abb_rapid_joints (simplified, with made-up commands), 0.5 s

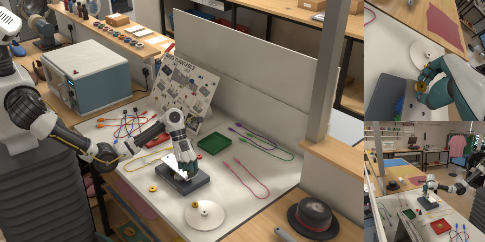R joints 35 11 76 -30 -109 82, 502 -417 949, 0 0 -100, -14 -99 0, 18, tips 13 28 124, 24 62 125, 6 61 126, -10 43 56, -22 42 50. Torso joints 391. Camera -84 -1423 1955, 41 73 -55, 86 -51 -5
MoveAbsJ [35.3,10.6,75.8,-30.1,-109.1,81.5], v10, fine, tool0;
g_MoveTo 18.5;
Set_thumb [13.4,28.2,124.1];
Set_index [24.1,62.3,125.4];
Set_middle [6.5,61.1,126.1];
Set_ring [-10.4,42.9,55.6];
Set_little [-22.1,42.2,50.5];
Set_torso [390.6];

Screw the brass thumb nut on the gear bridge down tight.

MoveAbsJ [25.3,15.6,92.4,-17.4,-97.5,54.8], v150, fine, tool0;
g_MoveTo 31.1;
Set_thumb [14.7,24.7,124.1];
Set_index [24.2,68.4,125.4];
Set_middle [6.4,72.0,124.9];
Set_ring [-9.3,39.7,60.9];
Set_little [-21.2,39.0,55.6];
